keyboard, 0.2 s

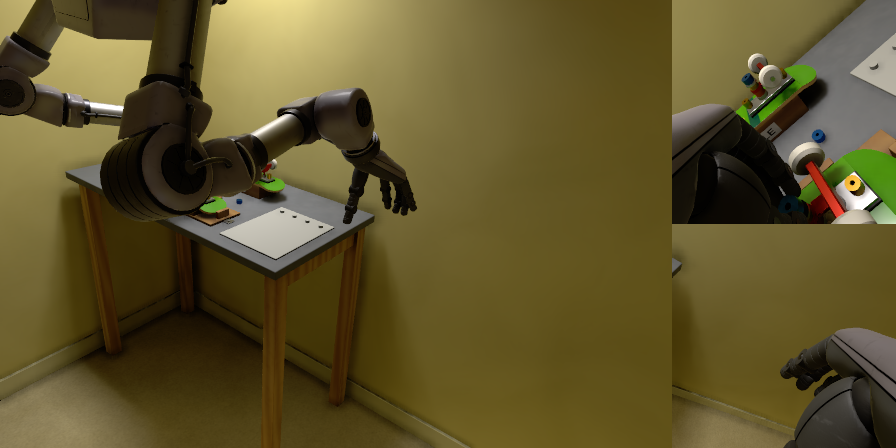R 96 342 794, 0 100 0, 76 0 65, 96, tips 15 -12 123, 26 105 124, 5 106 125, -16 106 122, -40 102 103. L -362 468 1239, 0 100 0, -66 0 -75, 10, tips 16 -33 124, 21 -58 125, 5 -57 125, -12 -43 55, -28 -40 51. Base. Camera 1348, 4 43 90, 100 -8 0

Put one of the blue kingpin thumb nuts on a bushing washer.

L> a1 e25 x10 thumb 0 1 0 index 1 -1 1
